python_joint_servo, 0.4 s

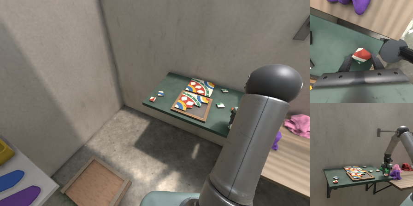R joints 23 36 -14 101 12 44 48, 480 -292 29, 0 0 -100, -100 2 0, 58. Torso joints 469. Camera 15 154 665, 72 4 -70, 5 -100 0
arm.servo_j([0.396, 0.637, -0.251, 1.757, 0.209, 0.774, 0.842])
arm.gripper.move(0.058)
torso.move(0.469)

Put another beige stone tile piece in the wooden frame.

arm.servo_j([0.404, 0.582, -0.191, 1.732, 0.137, 0.840, 0.638])
arm.gripper.move(0.052)
